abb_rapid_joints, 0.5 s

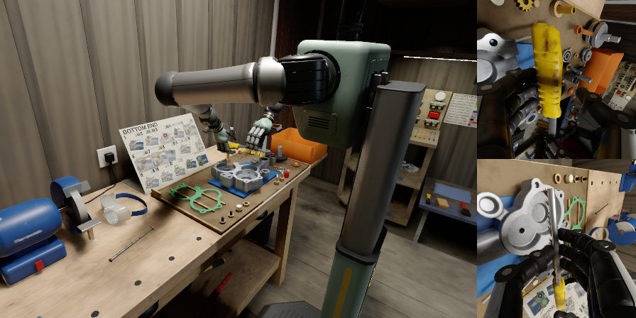R joints 73 67 -96 118 -40 14 49, 427 -133 190, 0 71 -71, -1 71 71, 1, tips 0 -10 143, 23 9 146, 0 9 146, -23 8 147. L joints 82 21 -106 88 -30 11 -105, 540 -117 179, 0 -70 -71, 13 -70 70, 49, tips 0 35 145, 23 -33 147, 0 -33 147, -23 -33 147. Torso joints 919. Base. Camera -198 833 632, 54 -74 -40, -80 -60 4
T_ROB_R: MoveAbsJ [73.4,66.6,-96.4,118.4,-39.9,14.1,48.6], vmax, fine, tool0;
T_ROB_R: g_MoveTo 1.1;
T_ROB_R: Set_thumb [0.0,-10.1,143.0];
T_ROB_R: Set_index [23.0,8.6,146.5];
T_ROB_R: Set_middle [0.0,8.6,146.4];
T_ROB_R: Set_ring [-23.0,8.4,146.6];
T_ROB_L: MoveAbsJ [82.0,21.4,-105.9,88.2,-29.7,11.1,-104.5], vmax, fine, tool0;
T_ROB_L: g_MoveTo 49.4;
T_ROB_L: Set_thumb [0.0,34.6,144.9];
T_ROB_L: Set_index [23.0,-32.7,146.7];
T_ROB_L: Set_middle [0.0,-32.5,146.8];
T_ROB_L: Set_ring [-23.0,-32.6,147.1];
Set_torso [918.8];
Set_base [0.0,0.0,0.0];

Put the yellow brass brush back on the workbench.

T_ROB_R: MoveAbsJ [73.4,66.6,-96.4,118.4,-39.8,14.1,48.5], vmax, fine, tool0;
T_ROB_R: g_MoveTo 0.3;
T_ROB_R: Set_thumb [0.0,16.9,126.8];
T_ROB_R: Set_index [23.0,-8.4,138.3];
T_ROB_R: Set_middle [0.0,-8.2,139.0];
T_ROB_R: Set_ring [-23.0,-8.8,138.2];
T_ROB_L: g_MoveTo 33.0;
T_ROB_L: Set_thumb [0.0,26.2,144.9];
T_ROB_L: Set_index [23.0,-26.8,146.3];
T_ROB_L: Set_middle [0.0,-23.1,146.8];
T_ROB_L: Set_ring [-23.0,-21.6,147.1];
